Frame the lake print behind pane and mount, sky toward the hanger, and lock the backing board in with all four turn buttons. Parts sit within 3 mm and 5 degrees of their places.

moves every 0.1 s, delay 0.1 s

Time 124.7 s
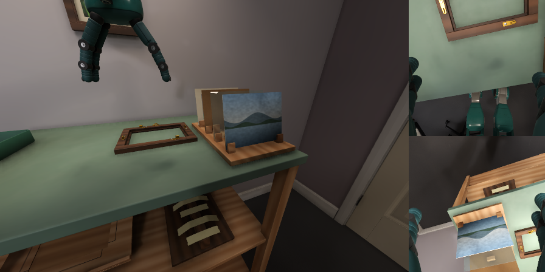C523 R541475288499600499401499488126t500425646i512574647m488574647e609413260 L462498328500600499599500512126t500575645i512426647m488426647e403450283 E493523

hold
B502498499
B506493497
B513487494
B519480492
B524474489
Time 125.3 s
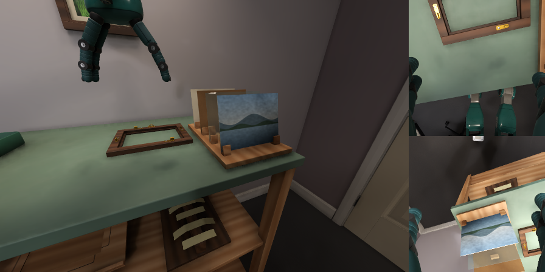C523 R541475288500600500401500488126t500425646i512574647m488574647e608413259 L462498328500600500599500512126t500575645i512426647m488426647e402450282 E493523

B528470487
B531467486
B532466486
B533465485
B531466485
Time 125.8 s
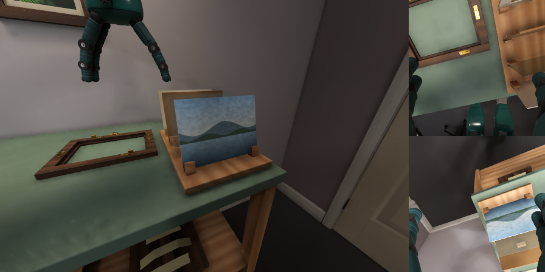C523 R541475288499600499401499488126t500425646i512574647m488574647e607413258 L462498328500600499599500512126t500575645i512426647m488426647e401450280 E493523

B529468487
B525473489
B521478490
B516483492
B510490495
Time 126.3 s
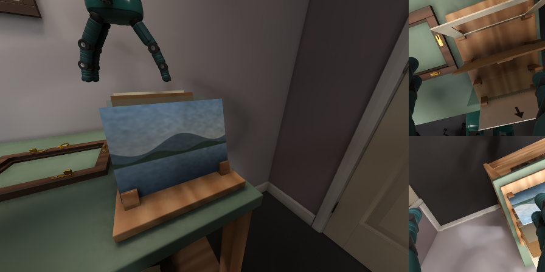C523 R541475288499600499401499488126t500425646i512574647m488574647e608413259 L462498328500600499599500512126t500575645i512426647m488426647e402450281 E493523

hold
hold
hold
hold
hold
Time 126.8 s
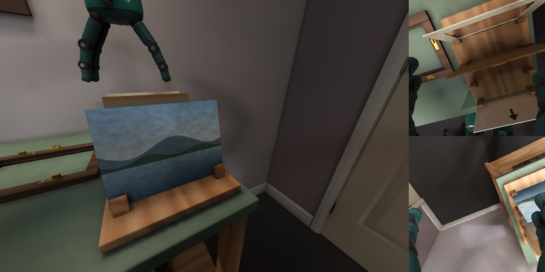C523 R541475288499600499401499488126t500425646i512574647m488574647e609413260 L462498328500600500599500512126t500575645i512426647m488426647e403450283 E493523

hold
hold
hold
E511500
E536500
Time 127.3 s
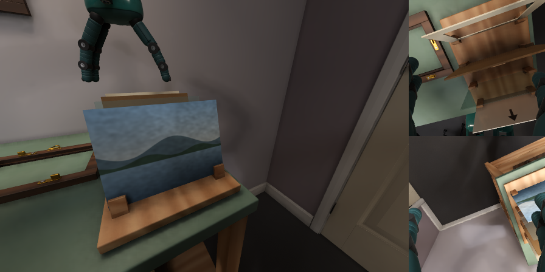C523 R541475288499600499401499488126t500425646i512574647m488574647e609413259 L462498328500600499599500512126t500575645i512426647m488426647e403450283 E494523

E569500
E594500
E602500
E589500
E558500
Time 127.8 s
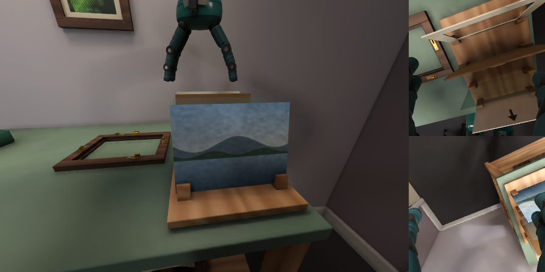C523 R561475268499600500404499528126t500425646i512574647m488574647e613413215 L504498335500600500596500473126t500575645i512426647m488426647e432450317 E516523

hold
hold
hold
hold
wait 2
R507500488500503500500 L501499494502485500500t500496500i500504500m500504500
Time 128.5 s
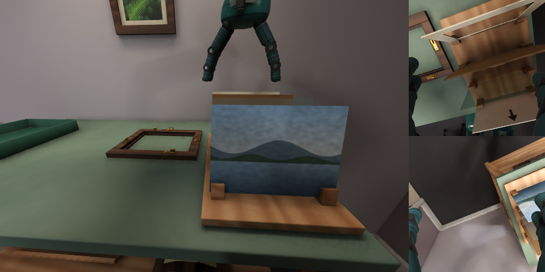C523 R567475259499600500409499541126t500425646i512574647m488574647e610413199 L520498333500600500591500459126t500575645i512426647m488426647e446450326 E525523

R514500474500505500500 L503497488503469500500t500488500i500512500m500512500
R518499465500507500500 L505496484504460499500t500488500i500512500m500512500
R520499462500508500500 L505496483505456500500t500490500i500511500m500511500
R519500465500508500500 L505496483505453501500t500493500i500511500m500511500
R516500470500507500500 L505495483505453501500t500494500i500511500m500511500
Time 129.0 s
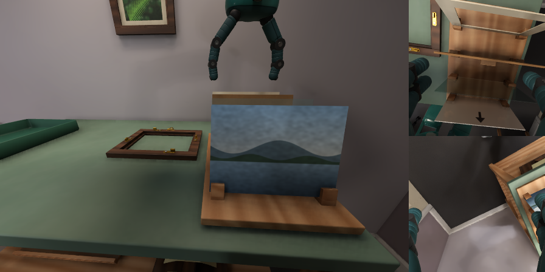C523 R573475245499600500413499550126t500425646i512574647m488574647e618423186 L522497328499600505599501512107t500563646i512439647m488439647e448448326 E525523

R509500482 L505496483504453502500t500494500i500511500m500511500
L505496483503453503500t500494500i500511500m500511500e519488495
L505496483503452504500t500493500i500511500m500511500e520487494
L505496484503453504500t500492500i500511500m500511500e519479491
L505496485502457504500t500491500i500512500m500512500e516480491
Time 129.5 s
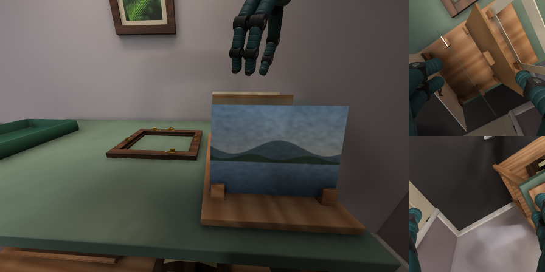C523 R578475237499600500417499555126t500425646i512574647m488574647e622431179 L524494318487599508555501584082t500554646i512455647m488455647e457441323 E525523

L504495487501464503500t500491500i500512500m500512500
L502499493500478502500t500491500i500512500m500512500
L501500498500492501500t500492500i500511500m500511500
L500500500t500489500i500506500m500506500
Lt500488500i500504500m500504500
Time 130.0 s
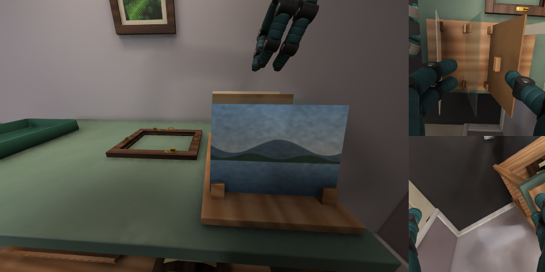C523 R578475237499600500417499555126t500425646i512574647m488574647e622431179 L526493313479598501506500600052t500541646i512471647m488471647e463436320 E525523

Lt500488500
Lt500496499i500505499m500505499
Lt500489496i500511497m500510497
L500503501500500498500t500494500i500506500m500506500
L501510502500500494500t500496501
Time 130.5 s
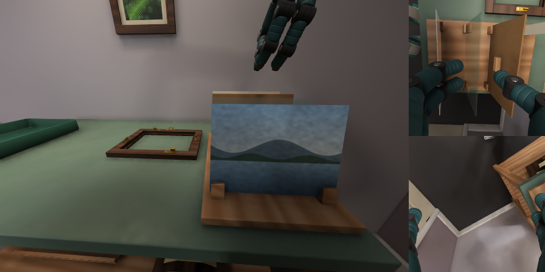C523 R578475237499600500417499555126t500425646i512574647m488574647e622431179 L526492313479598501506500600035t500529646i512477647m488477647e463436321 E525523

L501516502499500490500t500498501i500500501
L501520502499500488500
R500500500 L501521502500500489500t500494498i500504499m500504499
L501521500500500492500t500498500i500501500m500501500
L501519498499500495500t500497499i500502499m500503499
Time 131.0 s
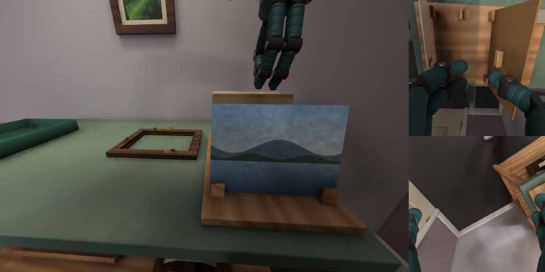C523 R578475237499600500417499555126t500425646i512574647m488574647e622431179 L526501314496600501506500600022t500521645i512482646m488482647e454441324 E525523

L500517497t500500501i500499500m500499500
L500512498
Li500498501
hold
L500500500
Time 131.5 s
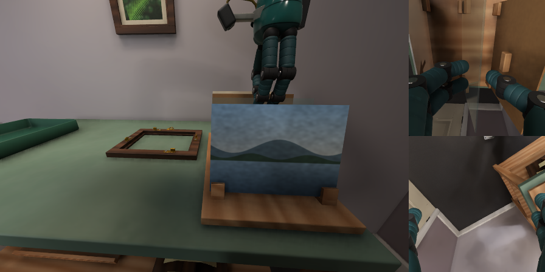C523 R578475237499600500417499555126t500425646i512574647m488574647e622431179 L527508313500600500506500600019t500519645i512483646m488483646e452445325 E525523

hold
Lt500495500i500505500m500504500
hold
Lt500495500i500505500m500504500
Lt500495500i500505500m500504500
Lt500495500i500505500m500504500
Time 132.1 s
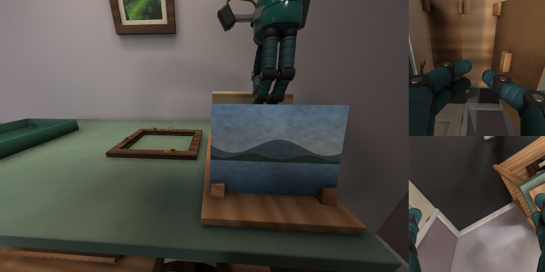C523 R578475237499600500417499555126t500425646i512574647m488574647e622431179 L527508313500600500506500600011t500514645i512486647m488486646e452445325 E525523

Lt500495500i500505500m500504500
Lt500495500i500506500m500504500
Lt500495500i500506500m500504500
L500495501t500500499i500501500m500505500
L500484504t500501499m500505500
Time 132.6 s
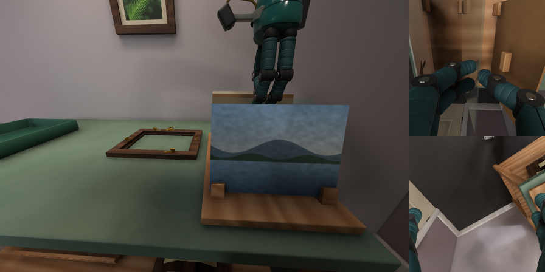C523 R578475237499600500417499555126t500425646i512574647m488574647e622431179 L527508313500600500506500600000t500509646i512492648m488491647e452445325 E525523

L499474507t500496498i500504498m500501499
L495469509t500491497i500507497m500502498
L486473508t500488496i500508497m500503498
L472483506499500501500i500509497m500505498
L459491505498500501500t500492497m500507497e461494498
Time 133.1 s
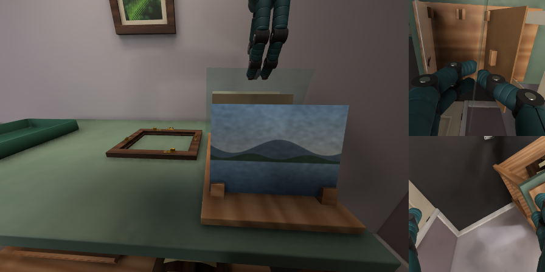C523 R578475237499600500417499555126t500425646i512574647m488574647e622431179 L522495317500600500506500600000t500507645i512493647m488491647e449440324 E525523

L450497505497500501500i500509496m500508496e452496495
L446499504497500501500
L446501503497500502500
L448501506497500502500
L451501511495500502500
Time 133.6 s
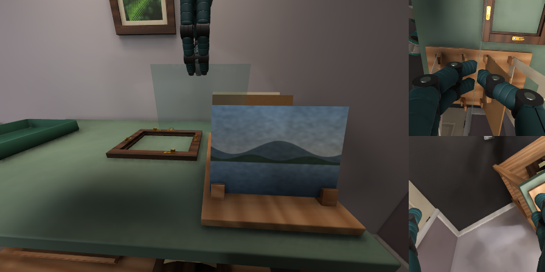C523 R578476237499600500417499555126t500425646i512574647m488574647e622431179 L498494319499600495506505600000t500507645i512493647m488492646e424439320 E525523

L455503520493500503500
L462504532491500504500
L469505538490500505500
L474506538490500505500
L481505530493500504500
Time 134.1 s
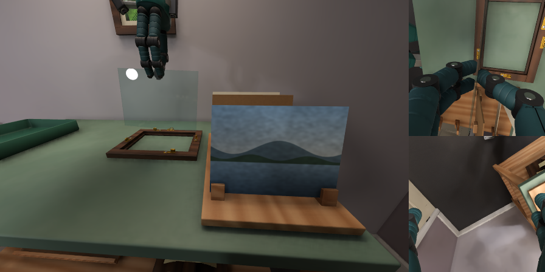C523 R578476237499600500417499555126t500425646i512574647m488574647e622431179 L474496333493598479505521598000t500507645i512494647m488492646e409443315 E525523

L491502515497500502500
hold
hold
hold
hold
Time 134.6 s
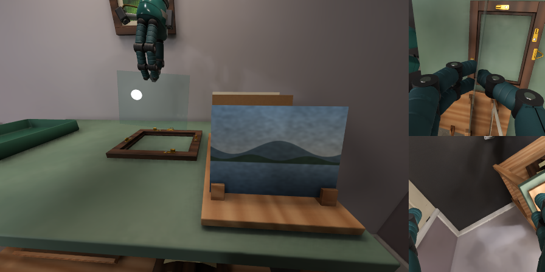C523 R578476237499600500417499555126t500425646i512574647m488574647e622431179 L470497339490596475504526597000t500507645i512494647m488492646e410445317 E525523

L501510495500497501500
L501520491501494502500e498502499
L500523490e495502498
L500520491
L500517493
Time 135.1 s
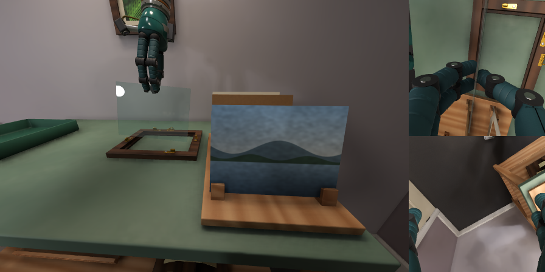C523 R578476237499600500417499555126t500425646i512574647m488574647e622431179 L471505335490596475499525597000t500507645i512494647m488492646e409446316 E525523

L500513497
L502508499
L504503499
L504500499
L503500500500500499500
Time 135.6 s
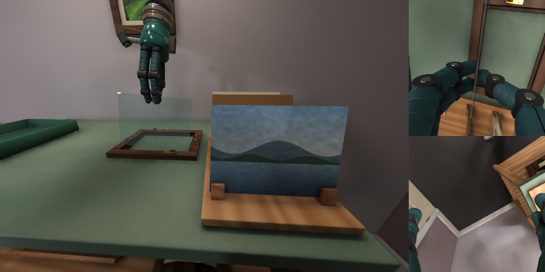C523 R578476237499600500417499555126t500425646i512574647m488574647e622431179 L472510334490596475499525597000t500507645i512494647m488492646e409448317 E525523

L499502500499500496500
L495503499499500495500
L493504499500500494500
L493504498500500494500
L495503495
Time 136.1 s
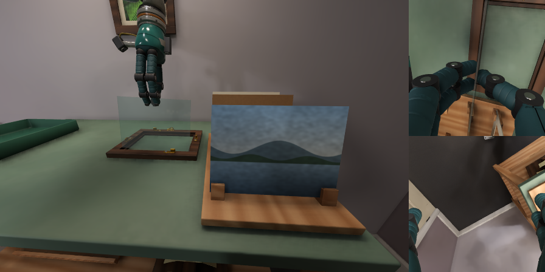C523 R578476237499600500417499555126t500425646i512574647m488574647e622431179 L471511333496597475500525597000t500507645i512494647m488492646e406448315 E525523

L498501494
L500500496
hold
hold
L499502500500503499500t500495498i500507497m500505498
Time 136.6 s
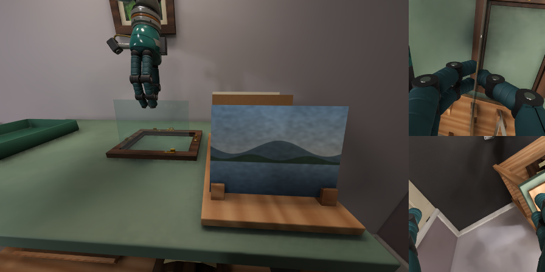C523 R578476237499600500417499555126t500425646i512574647m488574647e622431179 L469512331499597474501526597000t500507645i512493647m488492646e403448313 E525523

L499504501500505499500t500498499i500502499m500502499
L499505505t500501500i500499500m500499500
L500507509t500502500i500498500m500498500
L500509513t500503500i500497500m500496500
L500509514t500504500i500496500m500495500
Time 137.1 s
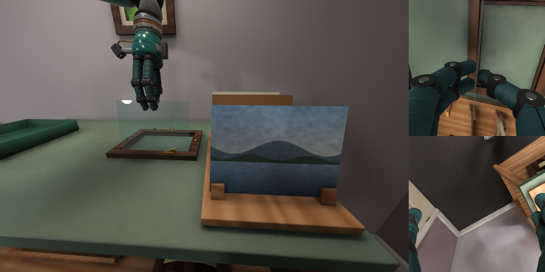C523 R578476237499600500417499555126t500425646i512574647m488574647e622431179 L469514334499597474505526596001t500509646i512491647m488490646e403449314 E525523

L501510515t500512500i500488499m500488500
L501512516t500519500i500481500m500481501
L501515516t500520500i500480500m500481501
L501517516i500486500m500488500
L501518515
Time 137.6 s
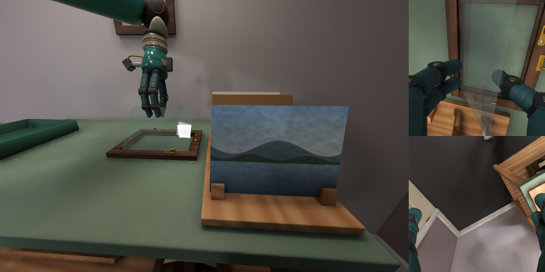C523 R578476237499600500417499555126t500425646i512574647m488574647e622431179 L470521342499597474505526596040t500529646i512473647m488471647e407453317 E525523

L501519512
L501520510m500499500
L501520508
L500520506
L500517505
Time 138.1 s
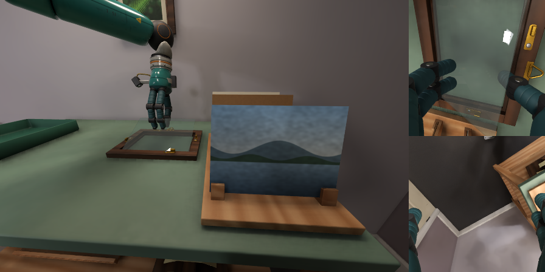C523 R578476237499600500417499555126t500425646i512574647m488574647e622431179 L470530348499597474505526596048t500533646i512468647m488468647e411458320 E525523

L500510506
L501503507
L501500507
L500499507
L500498507e505497502
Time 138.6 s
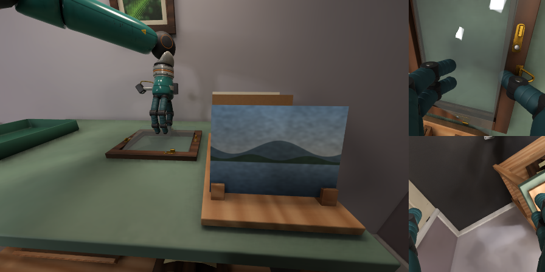C523 R578476237499600500417499555126t500425646i512574647m488574647e622431179 L470535352499597474505526596048t500534646i512468647m488468647e414461321 E525523

L501496506
L501488505
L500482505
L500485503
hold
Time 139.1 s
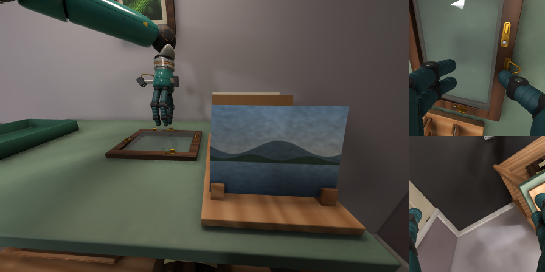C523 R578476237499600500417499555126t500425646i512574647m488574647e622431179 L470530354499597475505526597048t500534646i512468647m488468647e415458321 E525523

hold
hold
L506505498502500500500
L512509495505500500500
L515510493506500500500
L514510494505500499500
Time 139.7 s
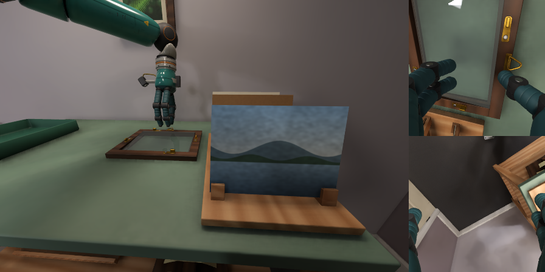C523 R578476237499600500417499555126t500425646i512574647m488574647e622431179 L473531354499597478505522597048t500533646i512468647m488468647e415458321 E525523

L509512496503500499500
L503512499
L500509500
L500505500
L500503498
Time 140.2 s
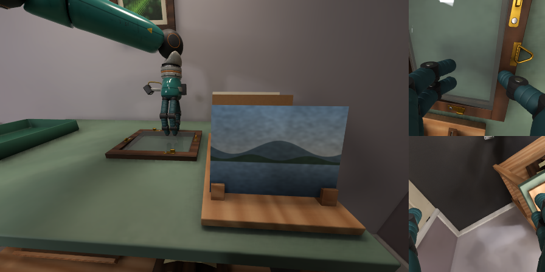C523 R578476237499600500417499555126t500425646i512574647m488574647e622431179 L477536352499599483506517598047t500533645i512468647m488468647e416460322 E525523

L499503496
L499503494
L499503494
L499503493
L499503493
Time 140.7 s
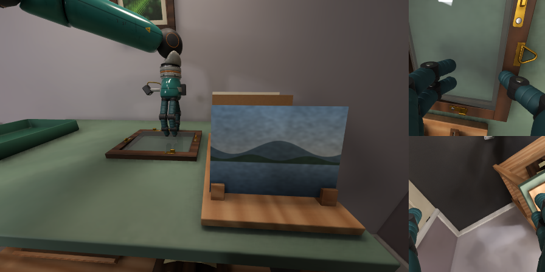C523 R578476237499600500417499555126t500425646i512574647m488574647e622431179 L477536351500599484505516599049t500534645i512468647m488468647e415460321 E525523

Lt500498500
L499502497
L499498499
L499493501t500497500
L501484507t500499500
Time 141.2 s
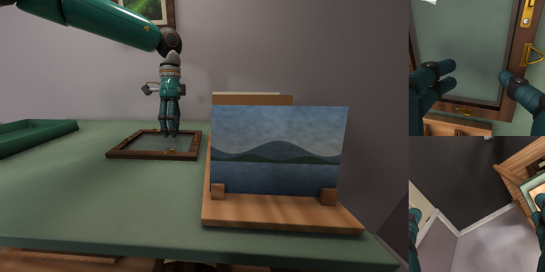C523 R578476237499600500417499555126t500425646i512574647m488574647e622431179 L477536349499599483506517598048t500533645i512468647m488468647e414460321 E525523

L501480511
L501486508t500501500
L500495503
hold
hold
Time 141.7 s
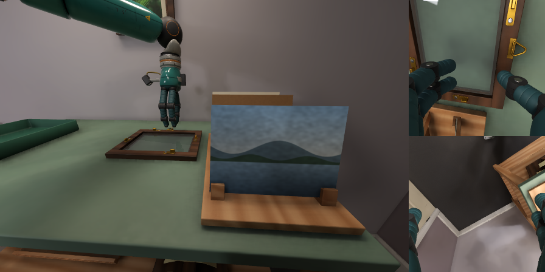C523 R578476237499600500417499555126t500425646i512574647m488574647e622431179 L477530353499598483506517598047t500533645i512468647m488468647e416458321 E525523

L503485500501500501500t500496500i500505500m500504500
L506469499502500503500t500495500m500505500
L508458498503500503500t500495500i500505500m500505500e507480500
L509456498503501504500t500498500i500501500m500501500e508478499
L509454498503501504500t500499500i500501500m500501500
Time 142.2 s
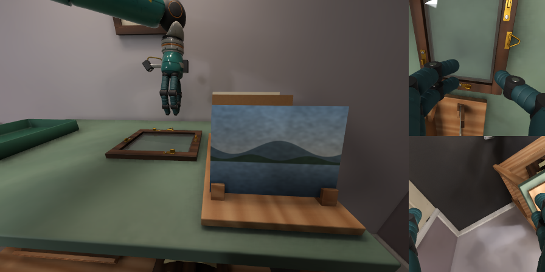C523 R578476237499600500417499555126t500425646i512574647m488574647e622431179 L479519352497599485505515599039t500529646i512472647m488472647e417453321 E525523

L512455498503500504500t500498500i500503500m500503500
L519463498503500503500t500499500i500501500m500501500
L527472497503500503500t500499500i500501500m500501500
L537484495503500504500t500499500i500501500m500501500
L545492495503500504500
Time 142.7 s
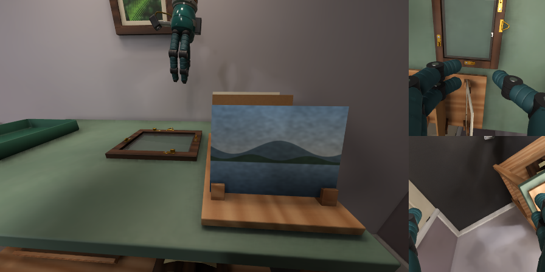C523 R578476237499600500417499555126t500425646i512574647m488574647e622431179 L486499352491599491505510599035t500527645i512474647m488474647e426444322 E525523

L548497495503501504500
L549497494504501503500
L549497494504500503500
L548497494503500503500
L543497495503500503500
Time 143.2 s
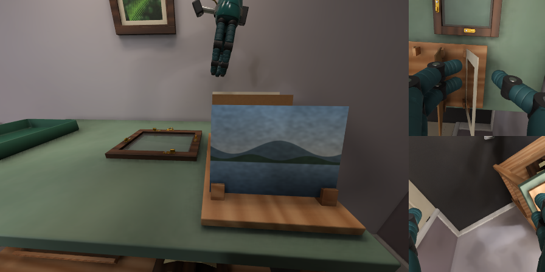C523 R578476237499600500417499555126t500425646i512574647m488574647e622431179 L510494349484599497505504600034t500526645i512475647m488475647e452442324 E525523

L536498496503500503500
L521499497
hold
hold
L499500501
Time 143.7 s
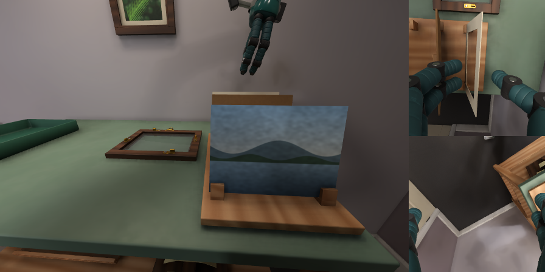C523 R578476237499600500417499555126t500425646i512574647m488574647e622431179 L528493347479598501505500600034t500526645i512475647m488475647e469442321 E525523

L500501501500500499500t500496500i500504500m500504500
L501507502500500495500t500495500i500505500m500505500
L501514502500500491500t500495500i500505500m500505500
L500519503499500488500t500499500i500501500m500501500e476506508
L500521503499501488500t500499500i500501500m500501500e476509508
